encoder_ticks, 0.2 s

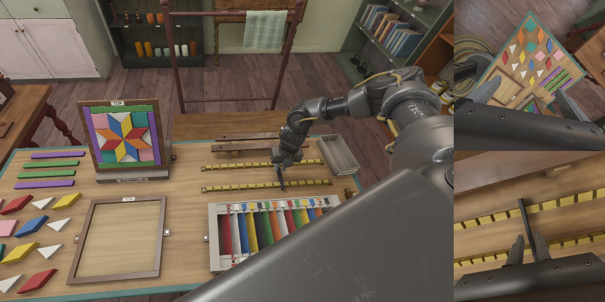R joints 65 54 -110 84 -47 -10 -39, 458 -427 53, 0 0 -100, -39 -92 0, 22. L joints 117 32 -135 50 -82 35 -162, 640 515 431, -2 -1 -100, 99 11 -2, 110. Torso joints 911. Camera 141 5 803, 52 -30 -80, -46 -89 3
2790,2659,801,3002,1510,1937,1608,22,3376,2409,507,2621,1115,2452,207,110,911

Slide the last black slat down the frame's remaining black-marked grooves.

2790,2660,801,3005,1510,1934,1609,0,3374,2409,508,2620,1117,2450,211,110,911
